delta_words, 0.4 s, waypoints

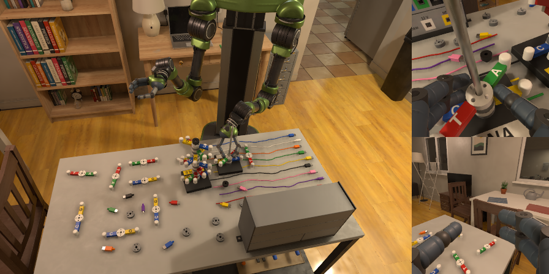R -295 739 989, -70 2 -71, -71 -14 69, 44, tips 0 -31 145, 12 30 146, -12 30 146. L 132 1003 859, -1 50 -87, -97 22 14, 30, tips 0 24 146, 12 -21 146, -12 -25 147. Base. Camera 1837, 2 72 70, 100 -2 0

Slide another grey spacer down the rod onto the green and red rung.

R right 0 close 1t500499500i500500500m500500500 L right 0 open 10t500505500i500492501m500497500 B500500500
